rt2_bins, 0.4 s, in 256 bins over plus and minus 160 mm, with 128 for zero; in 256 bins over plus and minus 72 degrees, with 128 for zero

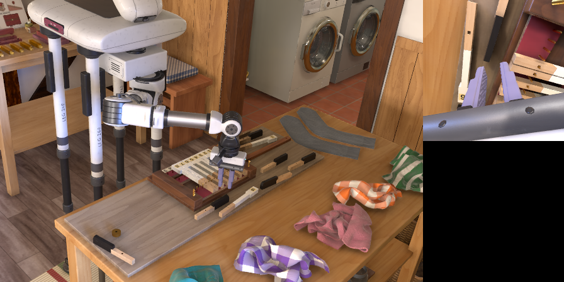R 725 -61 83, -1 0 -100, -86 -51 1, 21. Base. Camera 1625 -1131 1043, -58 64 -50, 71 70 7

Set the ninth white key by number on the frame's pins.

0 159 133 121 129 128 91 205 128 128 128
